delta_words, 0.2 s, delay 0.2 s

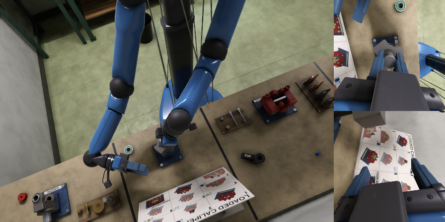R -194 908 143, 97 12 -23, 12 -99 -2, 94. L -115 870 254, -36 93 -2, -6 0 100, 26. Base. Camera 1071, -10 91 40, 99 11 0

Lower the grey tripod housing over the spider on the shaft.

R right 0 L down 1 away 1 tipaway 0 open 20 B500500500
